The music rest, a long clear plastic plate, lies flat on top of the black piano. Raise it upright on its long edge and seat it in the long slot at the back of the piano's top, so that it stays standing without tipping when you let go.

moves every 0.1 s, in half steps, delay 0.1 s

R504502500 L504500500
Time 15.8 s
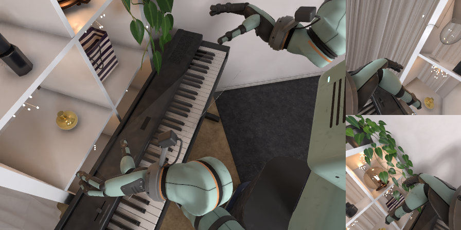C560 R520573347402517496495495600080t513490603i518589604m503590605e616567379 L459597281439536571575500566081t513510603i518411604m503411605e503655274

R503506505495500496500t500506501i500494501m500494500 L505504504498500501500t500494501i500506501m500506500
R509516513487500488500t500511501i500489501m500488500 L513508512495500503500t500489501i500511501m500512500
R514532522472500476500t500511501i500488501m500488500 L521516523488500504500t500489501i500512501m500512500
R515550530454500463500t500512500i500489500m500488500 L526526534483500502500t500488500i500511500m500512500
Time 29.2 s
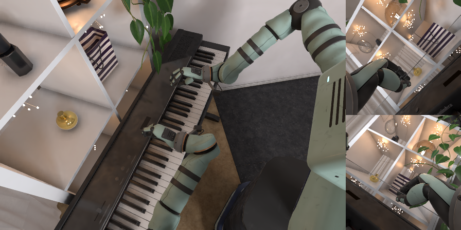C560 R492658375423563488436426521000t512533604i518543606m503544605e597602390 L469658323430568521563573474000t513468604i518457605m505457604e482657243

Lm499510494
R503500501 L503502501
hold
Li497517491m497511494
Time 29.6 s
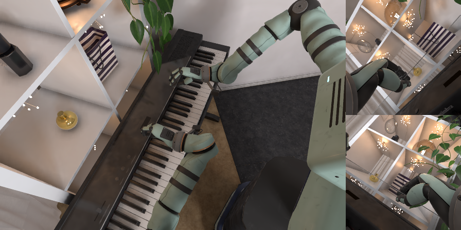C560 R491658375423563488436426522000t513533604i518543606m503544605e597602390 L468658323430568521563573474000t514468604i519457605m507456604e481656243

hold
R504498500498500496500 L503502501498500496500
R504498500496500493500 L504500500497500495500m500510495
R504496500499500494500 L504500498497500495500
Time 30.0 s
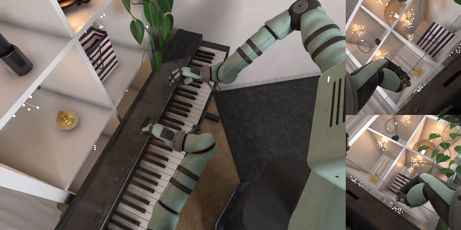C560 R491658375424563488436427522000t513533604i518543606m503544605e597601390 L468658323430569521564572474000t513468604i519457605m504457604e481656243

R504496500500500496500 L504500500497500495500
R504498500498500496500 Li497517491m497512493
hold
hold
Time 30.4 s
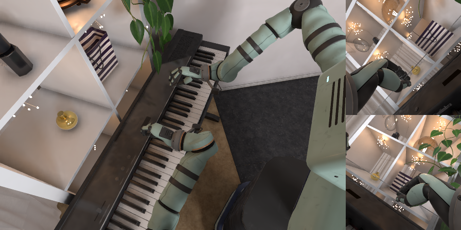C560 R491658375426566487433430523000t512533604i518543606m503544605e597600390 L468658323433571520566570473000t514468604i519457605m507456605e482657243

Lt505472485m501509495
R504500500t504524489i498484492m501495497
Rt501509497i499494498m500498499
Rt500499500i500501500m500501500 Lm499511494
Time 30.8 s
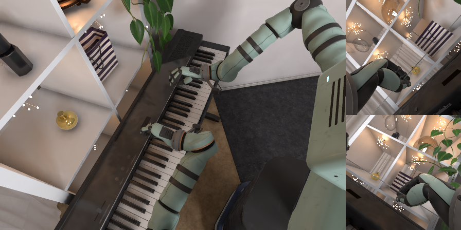C560 R491658375426566487433430523000t512533605i518543606m503544605e597600390 L468658323433571520566570472000t513468604i518457605m505456605e482657243

Rt500499500i500501500 L504500500
Rt500499500i500502500m500502500
Rt500499499i500503500m500503500
Rt501496499i500507500m500506500
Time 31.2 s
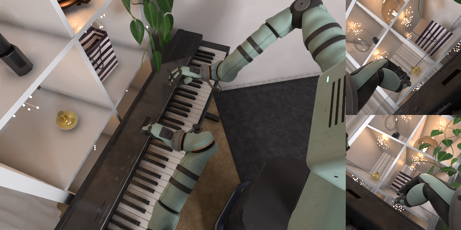C560 R491658375426566487433430523003t512529605i518545606m503545605e597600390 L468658323433571520566570473000t514468604i518457605m507456605e482657243

Rt501490499i500513500m500511500 Lm497512493
Rt501486499i500515499m500513500
Rt500490500i500512500m500511501
hold
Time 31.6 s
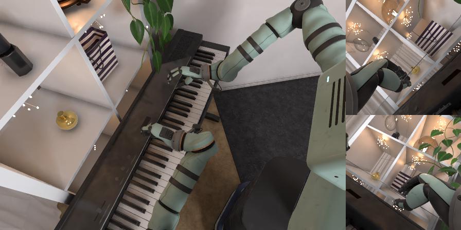C560 R491658375426566487433430523022t513521604i518556605m503556605e597600390 L468658323433571520566570473000t514468604i518457605m507456605e482657243

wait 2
Rt500501500
R504500500
R512496496
R523488493
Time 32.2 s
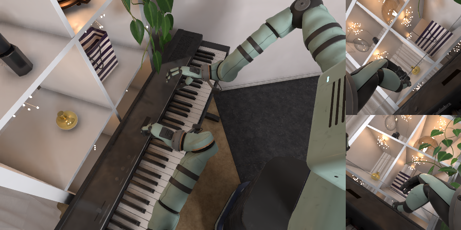C560 R491658375426566487433430523033t513516604i518563606m503562606e597600390 L468658323433571520566570473000t514468604i518457605m506456605e482657243

R542478485 L501494502499500498500
R559472479 L496488505497500495500
R570476478 L488480508495502491500
R571482481 L479474511494502488500e473462500
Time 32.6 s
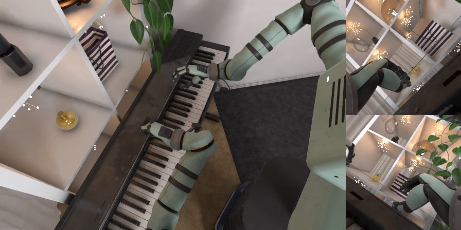C560 R500653372426566487433430523033t513517604i518563606m503562606e606596391 L467657324434573519567569472000t514468604i518457605m506457604e482656244

R574486487 L470470515491500487500e472454503
R575492493 L463470519490500485500t505471485i498515492e473452505
R576498499 L456472520491500482500e472448503
R576504504 L455476521491500482500
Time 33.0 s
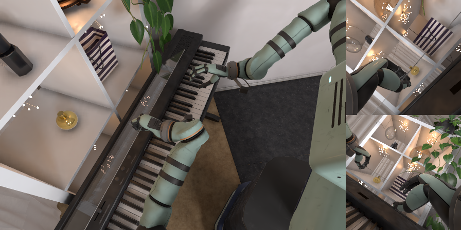C560 R515649369426566487433430523033t513517604i518563606m503562606e622594389 L461650326442580515573560468000t513468604i518458605m506457604e478649246

R568504506 L451480523491502482500
R558506508 L449486524491502482500
R542508508 L447492525491502482500
R526506507 L449500524492502484500
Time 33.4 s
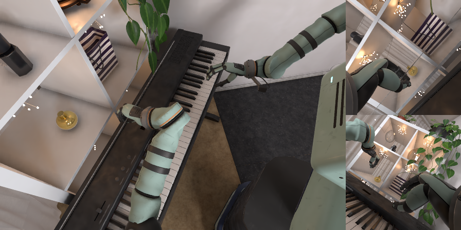C560 R530649369426566487433430523033t513517604i518563606m503562606e637594385 L452644331453588510580547463000t513468604i517457605m506457604e475640249

R513504507 L454508519493502486500e490464503
L462514517495502487500t506473485i498517491m498513492e492472502
L472520512497500490500
L483518506496500493500
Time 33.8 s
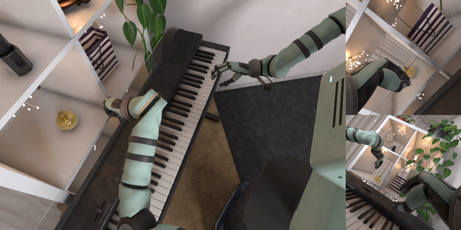C560 R533649370426566487433430523033t513517604i518563606m503562606e641594384 L442644335464593506585535460000t514466603i518456605m506456605e473632252

L488518504t506473486i497516492m500511494
L495516503
Lm501509495
Lm502507497
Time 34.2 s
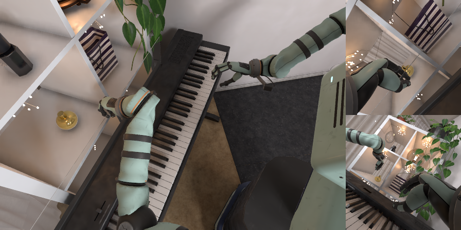C560 R533649370426566487433430523033t513517604i518563606m503562606e641594384 L440645336467594505585532459000t513467603i519456605m501456605e473631253

hold
Lm501510495
hold
L500516500t504480491i497513494m502508496
Lt501493498i499505498m501503499
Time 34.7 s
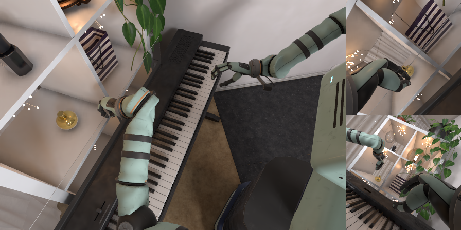C560 R533649370426566487433430523033t513517604i518563606m503562606e641594384 L439645336467594505585532459000t514466603i520456605m502455605e473631253

Lt500501500i500499500m500499500
Lt500501500i500499500m499499500
Lt500502500i500498500m500498500
Lt501501500i500498500m500497500
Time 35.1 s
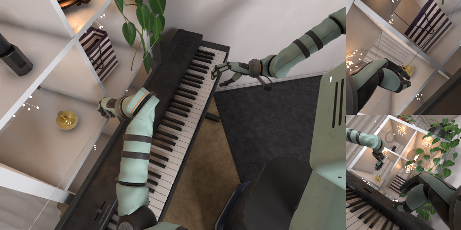C560 R533649370426566487432430523033t513517604i518563606m503562606e641594384 L439646337467594505586532459002t513468604i520454606m502454606e473632253

Lt501504500i500493500m500493500
Lt500512500i500488500m500488500
Lt499520500i499484500m501488500
Lt499520500m501488500
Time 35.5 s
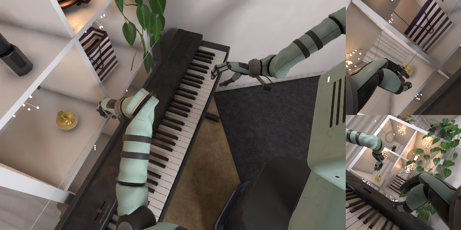C560 R533649370426566487433430523033t513517604i518563606m503562606e641594384 L439647336467594505586532459013t514474604i520448605m502447606e473632253

Lt499509500
Lt500499500
Li499499500
L504494500
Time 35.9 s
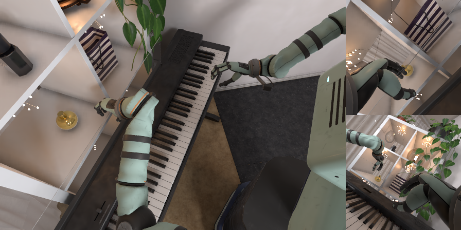C560 R533649370426566487433430523033t513517604i518563606m503562606e641594384 L439647336467594504586532459041t513489604i519436606m503436606e473632253

L506486499
L508470498
L512456496
L521450492502500504500
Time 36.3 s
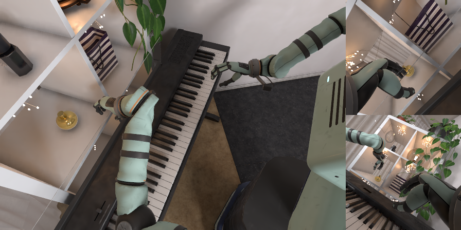C560 R533649370426566487433430523033t513517604i518563606m503562606e641594384 L439643336467594504586532459038t513486604i518436606m503436606e473630253

L534450487505500509500
L548462480505500513500e493500486
L559478474505500515500e494512480
L565492474506500517500e499528480
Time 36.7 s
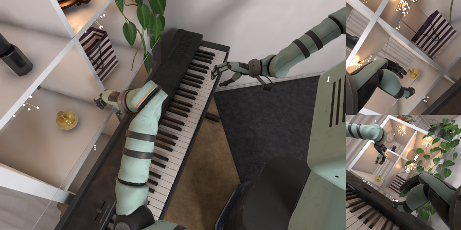C560 R533649370426566487433430523033t513517604i518563606m503562606e641594384 L445633334462592507583538460037t513486604i518436606m503436606e472629253

L569500472507498519500e503534485
L563506474506498517500
R505502502 L554506479505500515500
L540506486504500512500
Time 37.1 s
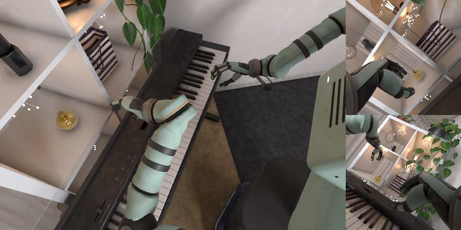C560 R533649370426566487433430523033t513517604i518563606m503562606e641594384 L458631328450585513577551463037t513486604i518436606m503436606e474636251

L527506491501498506500
hold
hold
hold
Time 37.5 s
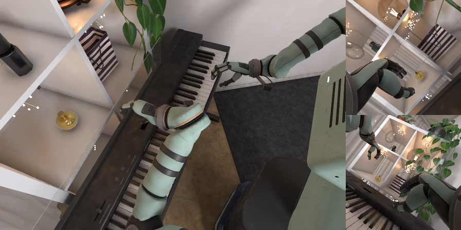C560 R533649370426566487433430523033t513517604i518563606m503562606e641594384 L463632326445582515575556464037t513486604i518436606m503436606e476641252

hold
hold
hold
hold
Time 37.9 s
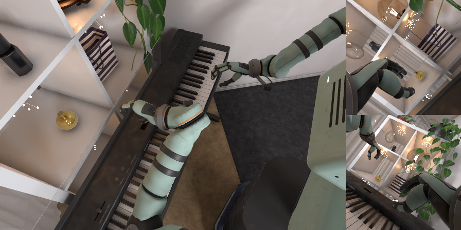C560 R533649370426566487433430523033t513517604i518563606m503562606e641594384 L463632326445582514575556464037t513486604i518436606m503436606e476641252

hold
hold
hold
hold
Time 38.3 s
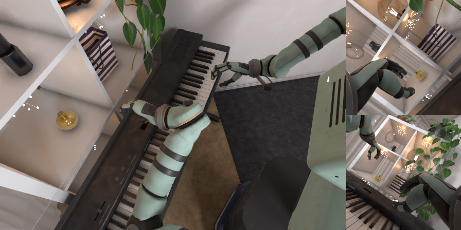C560 R533649370426566487433430523033t513517604i518563606m503562606e641594384 L463632326445582514575556464037t513486604i518436606m503436606e476641252

done
